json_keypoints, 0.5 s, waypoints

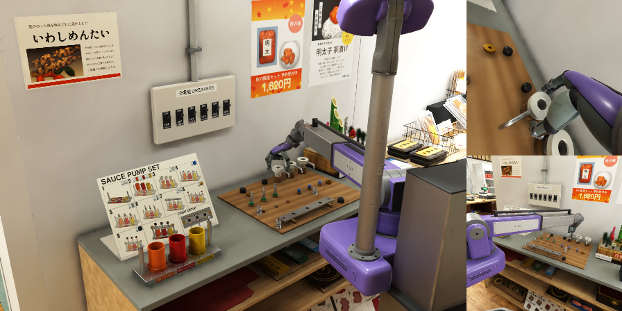R 862 -31 82, 0 0 -100, 63 77 0, 70, tips 15 5 122, 24 90 123, 7 90 123, -9 32 79, -18 32 70. Base. Camera -939 933 925, 86 -35 -36, -38 -92 0
{"arm": {"points": [862.0, -31.3, 201.8, 833.2, -65.8, 81.8, 890.3, 3.8, 81.8], "thumb": [14.9, 4.7, 121.7], "index": [24.2, 89.5, 122.8], "middle": [6.6, 89.8, 122.5], "ring": [-8.7, 31.6, 78.8], "little": [-17.7, 32.2, 70.1]}, "base": [0.0, 0.0, 0.000]}

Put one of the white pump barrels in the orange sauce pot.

{"arm": {"points": [862.0, -31.3, 201.8, 838.2, -59.7, 81.8, 885.3, -2.2, 81.8], "thumb": [15.0, 11.3, 121.7], "index": [23.6, 79.1, 122.9], "middle": [6.6, 79.9, 122.6], "ring": [-8.7, 31.4, 78.2], "little": [-17.5, 32.5, 70.8]}, "base": [0.1, -0.1, 0.000]}
